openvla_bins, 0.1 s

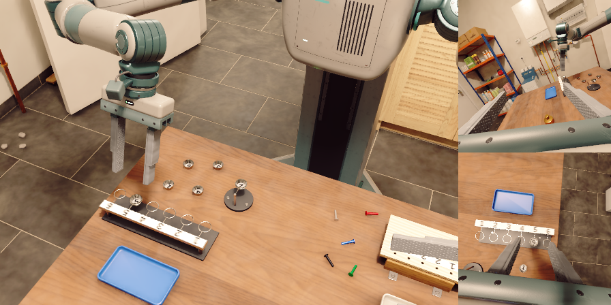R -188 36 901, -15 88 45, -89 -32 32, 62. L 228 162 603, -96 -13 23, 26 -45 86, 128. Camera 785, -1 -70 -71

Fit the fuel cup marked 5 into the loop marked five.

130 121 126 128 128 128 133 128 128 128 128 128 128 255
